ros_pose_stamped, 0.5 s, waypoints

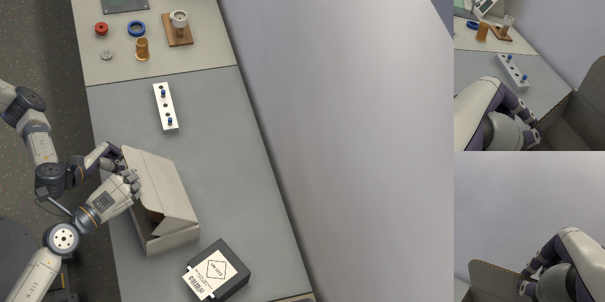R 545 -167 254, 58 59 -56, 64 10 76, 0, tips 15 38 125, 17 54 126, 7 43 74, -10 40 66, -22 39 60. L 557 -61 119, 85 -24 -47, -27 -96 0, 0, tips 17 -38 125, 18 -53 126, 6 -45 63, -10 -43 56, -22 -42 50. Camera 488 -866 1503, 20 49 -85, 97 -25 8
right_pose: {position: {x: 0.5450, y: -0.1669, z: 0.2536}, orientation: {x: 0.489, y: 0.736, z: 0.460, w: 0.088}}
right_gripper: {position: 0.0000}
right_thumb: {thumb_x: 0.0150, thumb_y: 0.0378, thumb_z: 0.1246}
right_index: {index_x: 0.0165, index_y: 0.0539, index_z: 0.1259}
right_middle: {middle_x: 0.0067, middle_y: 0.0431, middle_z: 0.0736}
right_ring: {ring_x: -0.0103, ring_y: 0.0399, ring_z: 0.0659}
right_little: {little_x: -0.0217, little_y: 0.0387, little_z: 0.0596}
left_pose: {position: {x: 0.5570, y: -0.0611, z: 0.1187}, orientation: {x: 0.850, y: -0.118, z: 0.509, w: 0.070}}
left_gripper: {position: 0.0000}
left_thumb: {thumb_x: 0.0166, thumb_y: -0.0381, thumb_z: 0.1247}
left_index: {index_x: 0.0181, index_y: -0.0526, index_z: 0.1260}
left_middle: {middle_x: 0.0063, middle_y: -0.0448, middle_z: 0.0628}
left_ring: {ring_x: -0.0100, ring_y: -0.0430, ring_z: 0.0557}
left_little: {little_x: -0.0220, little_y: -0.0418, little_z: 0.0505}

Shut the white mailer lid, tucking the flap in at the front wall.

right_pose: {position: {x: 0.5439, y: -0.1668, z: 0.2517}, orientation: {x: 0.475, y: 0.728, z: 0.482, w: 0.108}}
right_thumb: {thumb_x: 0.0170, thumb_y: 0.0568, thumb_z: 0.1165}
right_index: {index_x: 0.0197, index_y: 0.0351, index_z: 0.1168}
right_middle: {middle_x: 0.0067, middle_y: 0.0432, middle_z: 0.0684}
right_ring: {ring_x: -0.0102, ring_y: 0.0400, ring_z: 0.0606}
right_little: {little_x: -0.0206, little_y: 0.0397, little_z: 0.0565}
left_pose: {position: {x: 0.5577, y: -0.0613, z: 0.1164}, orientation: {x: 0.852, y: -0.121, z: 0.505, w: 0.071}}
left_thumb: {thumb_x: 0.0171, thumb_y: -0.0534, thumb_z: 0.1196}
left_index: {index_x: 0.0192, index_y: -0.0382, index_z: 0.1201}
left_middle: {middle_x: 0.0063, middle_y: -0.0448, middle_z: 0.0627}
left_ring: {ring_x: -0.0102, ring_y: -0.0433, ring_z: 0.0556}
left_little: {little_x: -0.0216, little_y: -0.0418, little_z: 0.0504}
